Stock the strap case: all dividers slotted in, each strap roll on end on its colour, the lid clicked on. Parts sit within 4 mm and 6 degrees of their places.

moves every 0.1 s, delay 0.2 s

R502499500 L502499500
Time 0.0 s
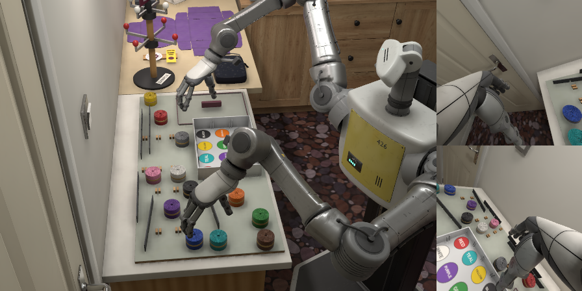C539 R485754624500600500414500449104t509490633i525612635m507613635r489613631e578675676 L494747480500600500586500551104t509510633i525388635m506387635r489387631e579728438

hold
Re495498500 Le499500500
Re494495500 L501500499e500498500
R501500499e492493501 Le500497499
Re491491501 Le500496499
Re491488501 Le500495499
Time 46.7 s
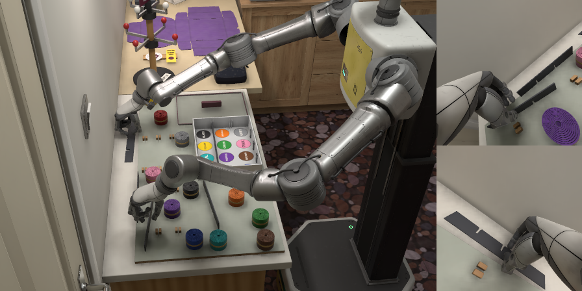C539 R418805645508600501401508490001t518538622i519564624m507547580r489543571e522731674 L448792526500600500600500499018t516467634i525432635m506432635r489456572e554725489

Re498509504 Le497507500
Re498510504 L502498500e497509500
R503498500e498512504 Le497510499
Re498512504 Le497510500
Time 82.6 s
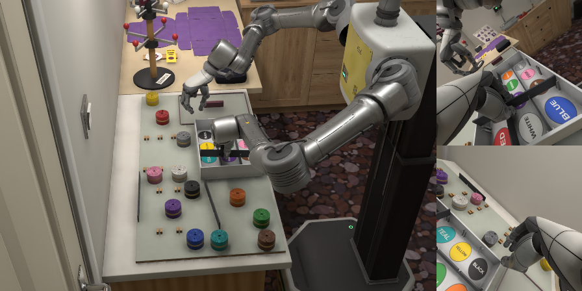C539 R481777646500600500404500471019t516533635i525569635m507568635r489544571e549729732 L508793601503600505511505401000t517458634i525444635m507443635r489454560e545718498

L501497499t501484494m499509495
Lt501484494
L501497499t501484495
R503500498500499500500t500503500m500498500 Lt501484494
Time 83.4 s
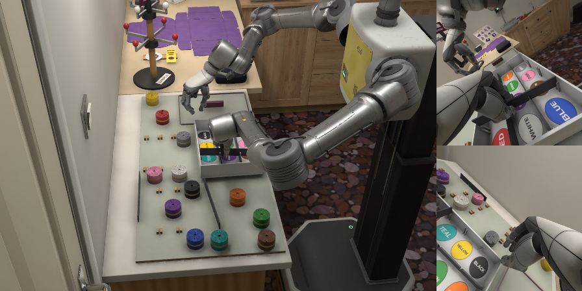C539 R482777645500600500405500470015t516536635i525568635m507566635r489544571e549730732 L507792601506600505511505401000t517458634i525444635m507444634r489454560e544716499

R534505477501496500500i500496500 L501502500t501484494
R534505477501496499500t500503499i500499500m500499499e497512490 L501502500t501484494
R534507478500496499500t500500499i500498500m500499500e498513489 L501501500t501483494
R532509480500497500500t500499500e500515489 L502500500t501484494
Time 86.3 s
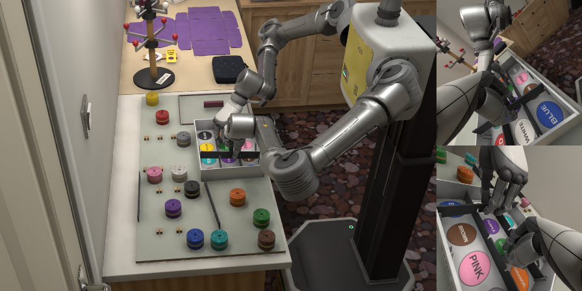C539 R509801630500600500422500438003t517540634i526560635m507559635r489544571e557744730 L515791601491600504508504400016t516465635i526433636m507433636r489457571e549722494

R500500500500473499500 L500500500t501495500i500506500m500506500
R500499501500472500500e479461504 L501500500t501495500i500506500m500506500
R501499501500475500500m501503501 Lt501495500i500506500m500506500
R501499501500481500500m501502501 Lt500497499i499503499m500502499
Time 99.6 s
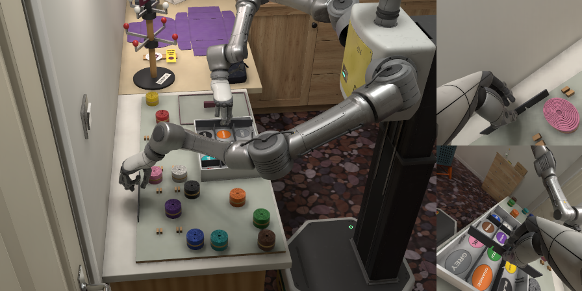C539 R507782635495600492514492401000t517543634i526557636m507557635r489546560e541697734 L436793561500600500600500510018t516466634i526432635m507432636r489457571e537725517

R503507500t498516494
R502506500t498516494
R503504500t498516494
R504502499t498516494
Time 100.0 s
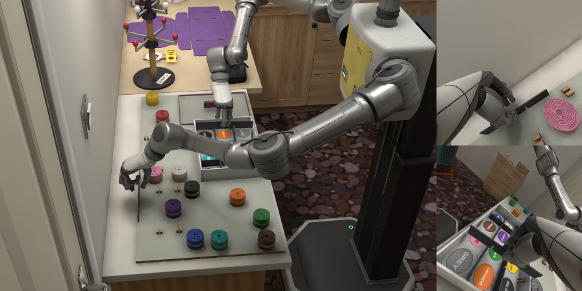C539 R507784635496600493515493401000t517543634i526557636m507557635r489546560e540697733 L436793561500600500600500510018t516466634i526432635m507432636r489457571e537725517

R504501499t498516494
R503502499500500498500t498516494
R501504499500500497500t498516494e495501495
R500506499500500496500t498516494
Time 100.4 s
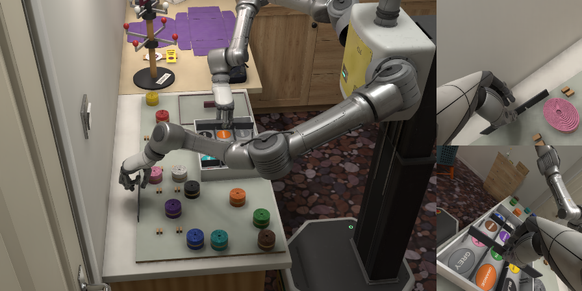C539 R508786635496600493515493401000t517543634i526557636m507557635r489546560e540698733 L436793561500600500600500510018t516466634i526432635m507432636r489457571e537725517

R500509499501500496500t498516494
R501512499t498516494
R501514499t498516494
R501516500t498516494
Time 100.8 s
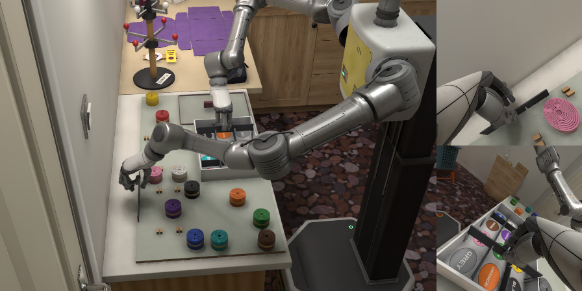C539 R508789635501600493515493401000t517543634i526557636m507557635r489546560e539700731 L436793561500600500600500510018t516466634i526432635m507432636r489457571e537725517

R501516500t498516494
R501515499t498516494
R501511499t498516494
Rt498516494
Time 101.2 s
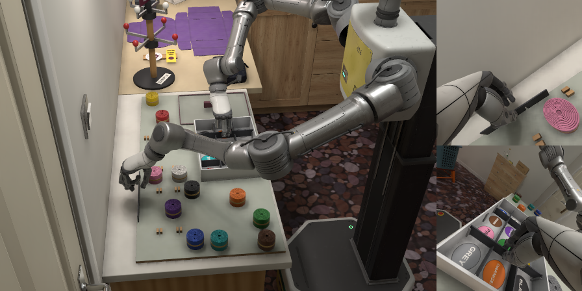C539 R507796635502600493515493401000t517543634i526557636m507557635r489546560e538704730 L436793561500600500600500510018t516466634i526432635m507432636r489457571e537725517

Rt498516494
Rt498516494
Rt498516494
Rt498509497i499496498m500496498 L501502500t500498500i500503500m500504500
R501499499t500501500i500499500m500499500 L502508501t501496501i500505500m500505500
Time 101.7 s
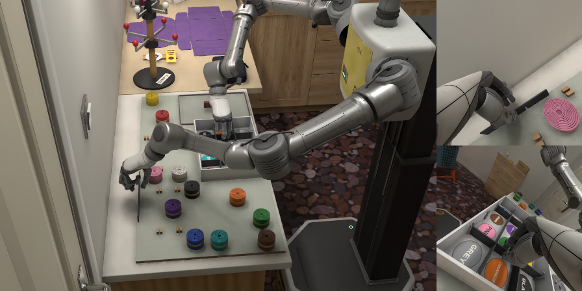C539 R507798635501600493515493401000t517543634i526557636m507557635r489546560e538706729 L436793561500600500600500510018t516466634i526432635m507432636r489457571e537725517

R501498499t500499500i500501500m500501500 L502513501i500505500m500506500
L502514501t501496500i500505500m500506500e500506509
R501498500t500500499i500501500m500501500 L502510500t501494500i500505500m500506500
R501497500t500499500i500501500m500501500 L502504500i500505500m500506500
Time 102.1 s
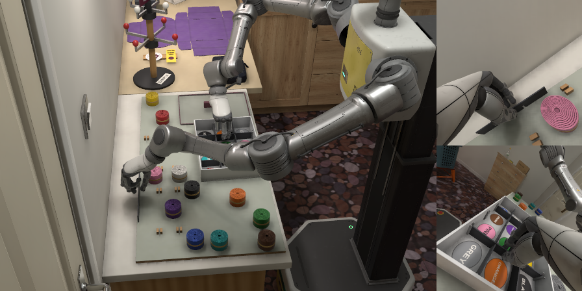C539 R507798635501600493515493401001t517541635i526559636m507558635r489546560e538706729 L436797561500600500600500510009t516463635i526437635m507438636r489457571e537727518

R502493499t499496500i500505500m500505500 L502501499t501495500i500506500m500505500
R502484499t499492500i500508500m500508500r500498505 Lt500497499i499501499m500502499
R501479499i500508500m500508500e499487501 Lt501491496i499503498m499504497r500499499
R501478499r500499507 Lt502484494i498505497m499507496r500500497
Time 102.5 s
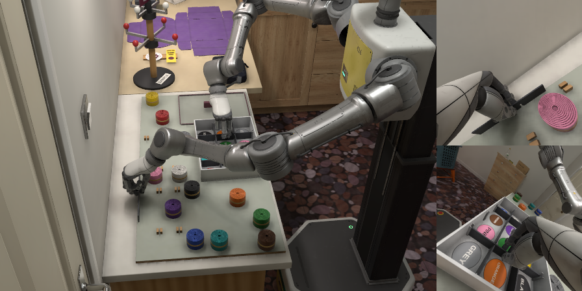C539 R507796635501600493515493401007t517539634i526562636m507562635r489546560e538705730 L436799561500600500600500510000t517459635i526443636m507443636r489457571e537727519

R501480499r500499506 Lt502483493i498507497m499508495
R502482499r500499506 Lt501484494i498508497r500500497
R501486499 Lt501485494r500500497
Lt501485494r500500497
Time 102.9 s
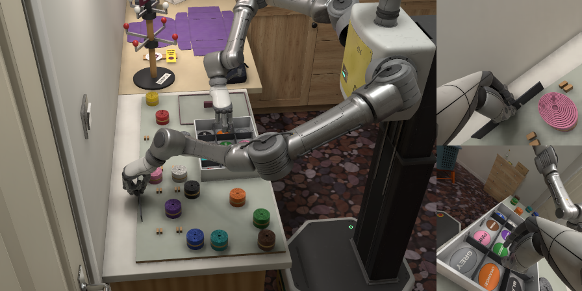C539 R507788635501600493515493401019t516533634i526568636m507568635r489544569e538700731 L436799561500600500600500510000t517457634i525442635m507444635r489457568e537727519

Lt501485495m500507497r500499497
Lt501485495r500499497
Lt501485494r500499497
Rt500499500i500502500 Lt500485494r500499497
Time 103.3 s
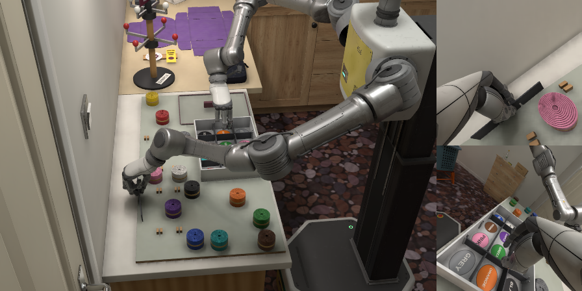C539 R507785635501600493515493401019t516533634i526568636m507568635r489543571e539698732 L436799561500600500600500510000t517457634i525442635m507443635r489456564e537727519

Rt498491502i499511502m499494496 Lt500485494
Rt496476503i498527503m498480476 Lt500485494r500499498
Rt495466500i495534500m499478458 Lt500485494r500498499
Rt495467497i492531496m500488456 Lt500485494
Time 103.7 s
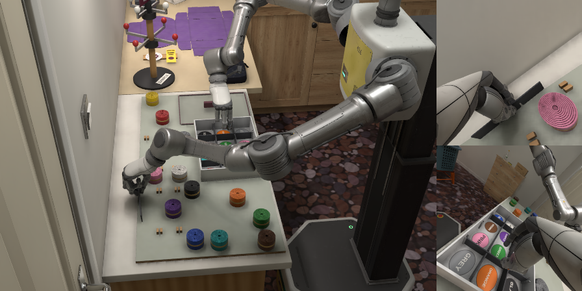C539 R507785635501600493515493401026t515528635i525576637m506564632r489543571e539698732 L436799561500600500600500510000t517457634i525442635m508443635r489455561e537727519

Rm501498472 Lt500485494
Ri496508497m501501487 Lt500485495
Rm501501495 Lt500485495
Lt500485494i499507497m498508496
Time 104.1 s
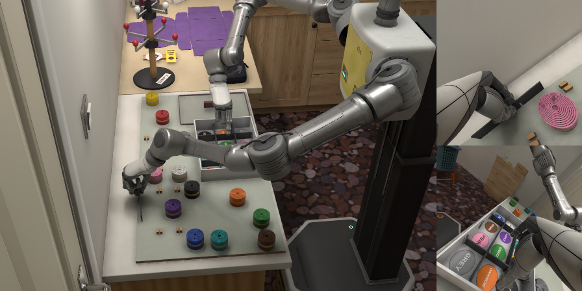C539 R507785635501600493515493401071t509492633i517611635m506546584r489543571e539698732 L436799561500600500600500510000t517457634i525442635m508443635r489453560e537727519

Lt500485494
Lt500485494m499508496
Lt500485494
R498496503500502500500t501505501i500491502 L502495500t500485494
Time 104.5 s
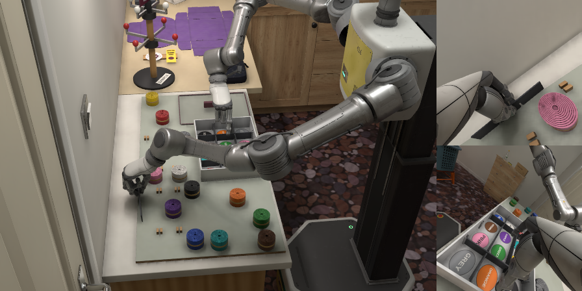C539 R507785635501600493515493401073t509490633i517612634m507547580r489543571e539698732 L436799561500600500600500510000t517457634i526442635m506444635r489453560e537727519

R491490508500506500500t501509501i499488502 L502489500t499485495
R480488517501513499500t502511501i500487501 L502480499t499485495
R469490526501520499500t502510500i500489500 L502473500t499485495
R462494532501524499500t502509500i500490500e508490509 L508468505500504500500t499485494
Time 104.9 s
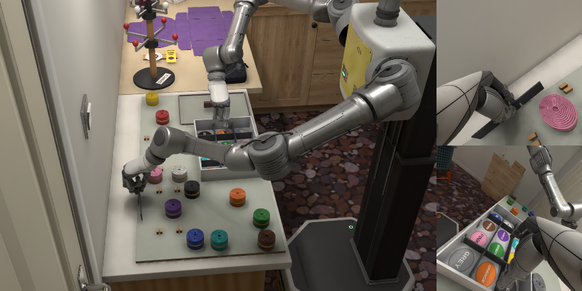C539 R505783637501600493509493401061t510497634i516602636m507547580r489543571e540697733 L436797561500600500600500510000t517457634i526442635m507444635r489453560e537727518

R459498535502526499500t502509500i500496500 L520466514500511501500t499485494
R458499535502526499500t501503500i500496500 L533473523500518501500t499485494e508485474
R459499534502526500500t501503500i500497500 L542485529501524501500t499485494e509490476
R460499534502526500500t501502500 L547495532501527500500t499485494e510494479
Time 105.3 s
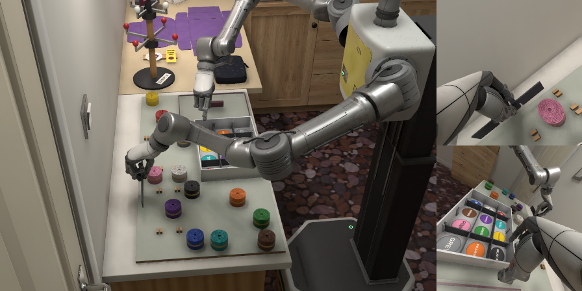C539 R488782651502600495475495403044t512509634i516592636m507547580r489543571e544693737 L441784565498600500600502500000t517457634i526442635m507444635r489453560e538721512

R459499535502527500500 L548499533501527500500t499485494e509497483
R458499535502527500500t500498500 L547499534501527501500t499485495e507495486
R458499535502526501500t500502500i500495500m500500499r500500499 L547499534501528501500t499485495e505494489
R459499535502526501500t500498500i500500499m499500500r500500501 L548499533501528501500t499485495
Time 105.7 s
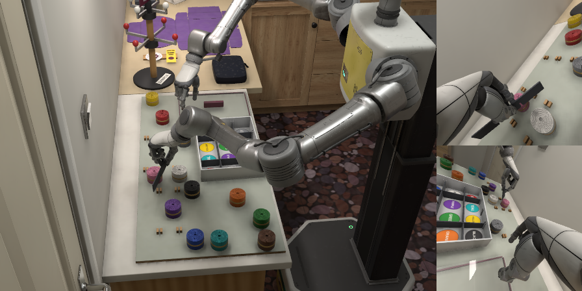C539 R471781666502600496441498419041t512511634i516589636m507547580r489543571e545691738 L459781578497600501593503464000t517457634i526442635m507444635r489453560e542718502

R459499535502527501500t501502500i500501500r500500501 L548499533501528501500t499485494
R459500534502527501500 L548499534500527501500t499485494
R458500534502526501500i500501500 L547499534500527501500t499485494
R459502534502526501500r500500499 L548499534500528501500t498485494
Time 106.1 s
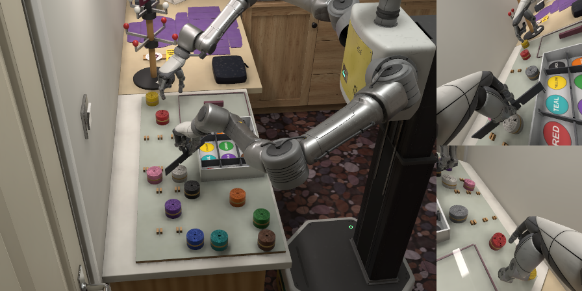C539 R454781681501600497416500446041t512511634i516589635m506547580r489543572e544694737 L478781592494600503573506432000t517457634i526442635m507444635r489453560e544716498

R462507531502525501500m501500500 L548499533500528501500t498485494e490485510
R469512525502520501500 L547499533500527501500t498485494i499506498e487483515
R480518516502513501500 L546500533500526501500t498485494e486484518
R491517508502507501500 L542501530500524502500t498485495e486486520
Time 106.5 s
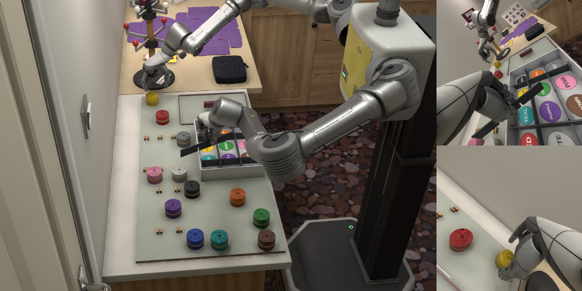C539 R437783694501600499402501479040t512512634i516589635m507547580r489543571e540700733 L497781606493600504542507409000t517457634i526442635m507444635r489453560e542712500

R498510502 L533503523500519501500t498485495e488490519
L522504514500513500500t498485495e492494513
L512503506t498485494e496498507
Lt498485494e498498503
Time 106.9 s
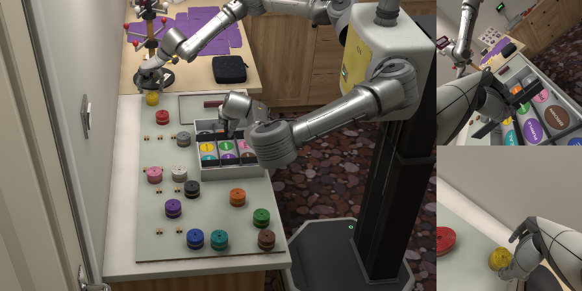C539 R433789698501600500401501488040t512512634i516589635m507547580r489543571e537706728 L512782617492600506513507401000t517457634i526442635m507444635r489453560e537708507

Lt498485494
Lt498485495
L501499500499502500500t498485495
L500500500498505501500t498485495
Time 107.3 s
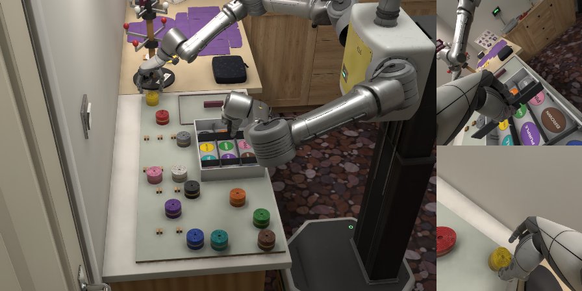C539 R433789698500600500401500488040t512512634i516589635m507547580r489543571e537706728 L513782618493600506510507401000t517457634i526442635m507444635r489453560e536708508

L500502500498505501500t498485494
L501505499498503501500t498485494
L501506499t498485494
L502506498t498485494
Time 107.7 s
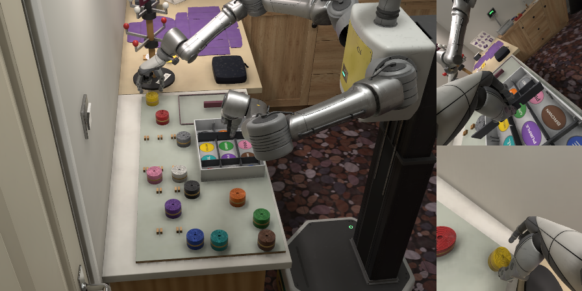C539 R433789698500600500401500488040t512512634i516589635m507547580r489543571e537706728 L513783619492600504504504400000t517457634i526442635m507444635r489453560e535704510

L503505499t498485495
L504502499t498485495
L504501500t497485495
L503501500501500498500t497485494
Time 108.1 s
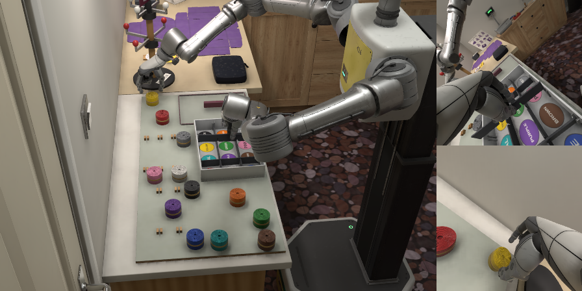C539 R433789698500600500401500488040t512512634i516589635m507547580r489543571e537706728 L513786618492600503504504400000t517457634i526442635m507444635r489453560e535706511

L501504500501500497500t497485494
L501506499501500496500t497485494
L501509499500500496500t497485494
L501511499t497485494
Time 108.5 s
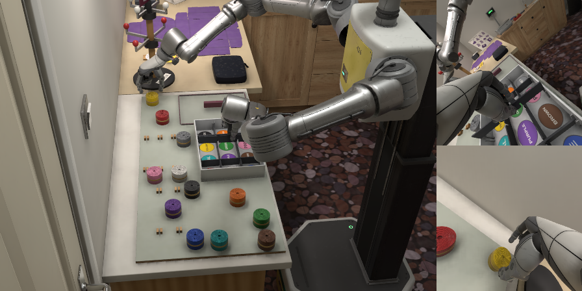C539 R433789698500600500401500488040t512512634i516589635m507547580r489543571e537706728 L513787618495600504504504400000t517457634i526442635m507444635r489453560e535706511

L501514500t497485494
L501516499t497485494
L501517499t497485495
L502515499t497485495
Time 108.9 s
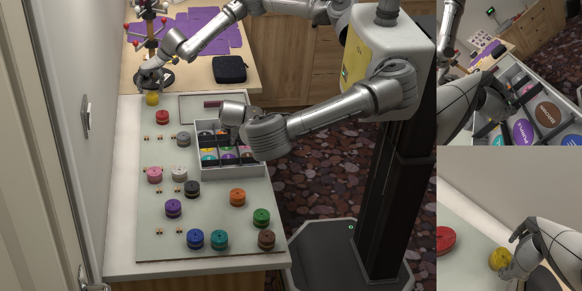C539 R433789698500600500401500488040t512512634i516589635m507547580r489543571e537706728 L513793618498600504504504400000t517457634i526442635m507444635r489453560e534707513

L502511499t497485495
Lt497485494
Lt497485494
Lt497485494
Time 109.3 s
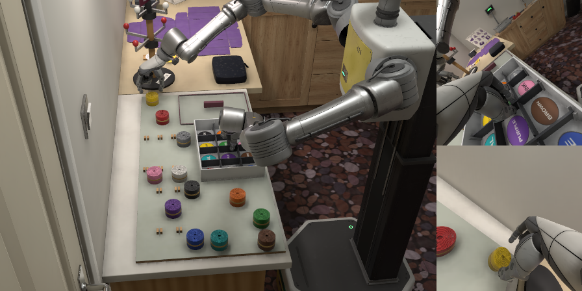C539 R433789698500600500401500488040t512512634i516589635m507547580r489543571e537706728 L513798618498600504504504400000t517457634i526442635m507444635r489453560e535712514

Lt497485494
R501501499i500497500 Lt498492497i499503499m499504498
R502507499t501502500i500495500 Lt500499500i500501500m500501500
R503512499i500495500 L501498499t500501500i500499500m500499500
R503513499i500495500
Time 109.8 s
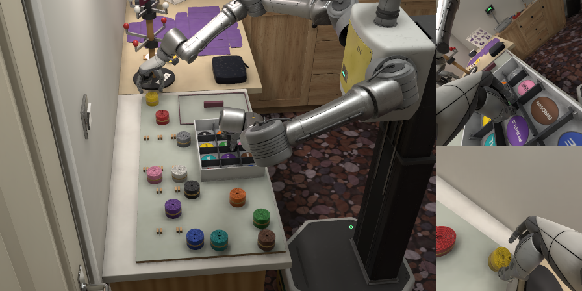C539 R433790698500600500401500488039t512512634i516588635m507547580r489543571e537706728 L513798618498600504504504400000t517458634i526442635m507443635r489453560e535712514

R502509499t501502500i500495500 L501498500i500499500m500499500
R502504499i500495500 L502497500t500501500i500498500m500499500
Rt501502500i500495500 L502493499t499504500i500495500m500495500
Rt501503500i500501500 L501485499t499509500i500491500m500490500r500502505e497485500
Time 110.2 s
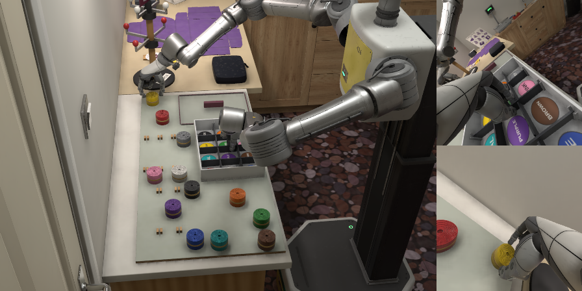C539 R433795698500600500401500488034t513514634i516581635m507547580r489543571e537710727 L513798618498600504504504400002t517459634i526440635m507442636r489453560e535712514

Rt500504499i500495499 L501479499t499507500r500503507e496479500
Rt500511499i501488498m500500497r500500497 L501477500i500496500r500503507
Rt501516498i502482496 L502480500r500501505
Rt501516498m500500496r500500497 L501482499r500500504
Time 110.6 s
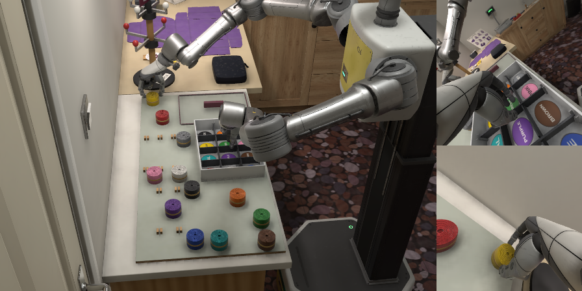C539 R434795698500600500401500488032t513516634i516580635m507547580r489543571e537710727 L513792618498600504504504400018t516467634i526432635m507432636r489456566e534708513

Rt501518497i502482496m500500497r500500497 L502486499
Rt501519497m500500497r500500497 L502492499
Rt501518498m500500497r500500497
Rt501518497m500500497r500501497
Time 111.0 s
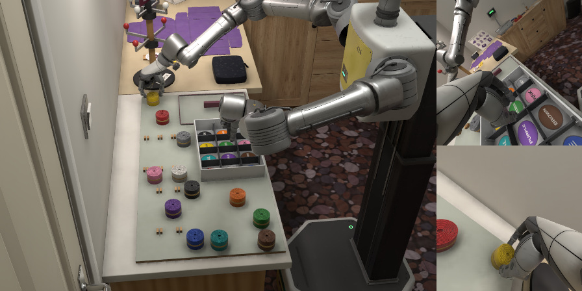C539 R434795698500600500401500488030t513516634i516578635m507547575r489543567e537710727 L513785618498600504505504400019t516467634i526432635m507432636r489456571e533702512

Rt501518497m500500497r500501497
Rt501518497m500500497r500501497
Rt501518497m500500497r500501498 Lr500501501
Rt501518497m500501497
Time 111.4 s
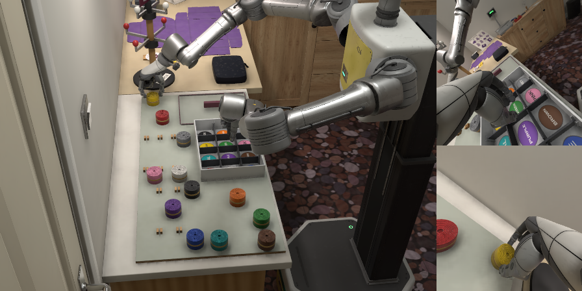C539 R433795698500600500401500488030t513516634i516578635m507547572r489544563e537710727 L513785618498600504504504400019t516467634i526432635m507432636r489456571e533702512

Rt501518497r500501499
Rt501518497r500502499
Rt501518497
Rt501518497
Rt501518497
Rt501518497 Lt499503501i499495502m500503498
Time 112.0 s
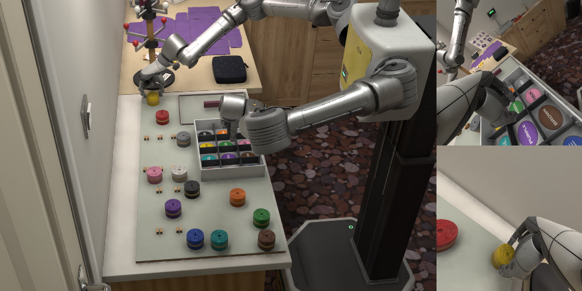C539 R433795698500600500401500488031t513516634i516578635m507548568r489547560e537710727 L513785618498600504504504400019t516467634i526432635m507432636r489457572e533702512

Rt501518497 Lt497515502i497481503m499515486
Rt500518497 Lt495530502i497468502m499520467
Rt500518497 Lt495533499i495466498m499518457
Rt500518497 Lt496528496i494475496m501505466
Rt500518497 Li494488496m501501482
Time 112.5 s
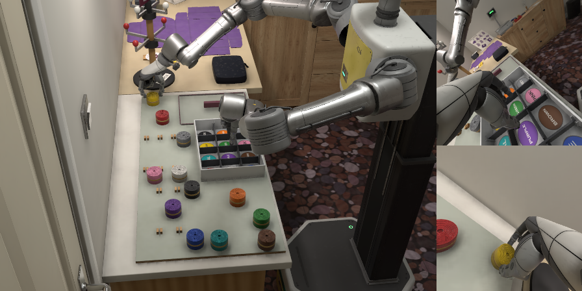C539 R433795698500600500401500488031t513516634i516578635m507548568r489547560e537710727 L513785618498600504504504400045t512490637i523406639m505451610r489457572e533702512

Rt500518497 Lt499507498m501501493
Rt500518497 Lm500500494
Rt500518497
Rt500518497
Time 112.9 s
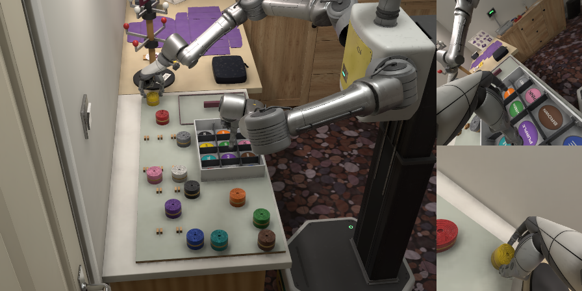C539 R433795698500600500401500488031t513516634i516578635m507548568r489547560e537710727 L513785618498600504504504400072t509510633i517389634m507454584r489457572e533702512

R502497499t500518497 L501498499t500497501i499505502
R502494499t500518497 L502494491500497500500t501494501i500510502
R501490499t500518497 L503489481500493500500t502491501i500513501
R502480498t500518497 L504489465500487499500t502490500i500511500
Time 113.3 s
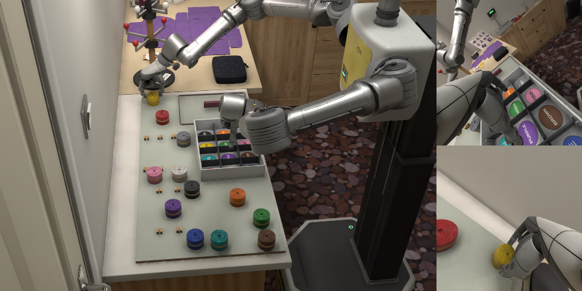C539 R434795698500600500401500488031t513516634i516578635m507548568r489547560e537710727 L513785618498600504505504400071t509509633i516390635m506453580r489457572e533701512

R503470496t500518497 L505492452500482499500t502491499i500508499
R510464488500496499500t500518497e500476505 L505497444500479499500t502491500i500509500
R519463476500491499500t500518497e504474508 L505499443499478499500t502491500i500504500
R528474466500486500500t500518497e506481509 L505500444499478499500t501495500i500504500
